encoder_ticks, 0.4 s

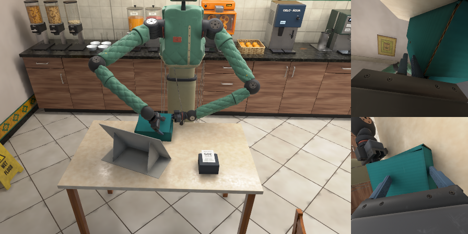R joints 70 45 -104 97 111 -61 -43, 635 -148 102, -42 42 -80, 88 -3 -48, 101. L joints 45 34 -101 104 -143 -22 3, 490 -136 97, 8 -100 0, 100 8 0, 11. Torso joints 904. Base. Camera 2132 -44 1136, -84 -1 -54, -1 100 1
2842,2555,862,3150,3314,1351,1564,101,2555,2440,894,3229,418,1793,2085,11,904,0,0,2048

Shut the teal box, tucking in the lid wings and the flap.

2841,2554,862,3150,3315,1350,1563,100,2552,2449,892,3239,419,1793,2083,12,904,0,0,2048
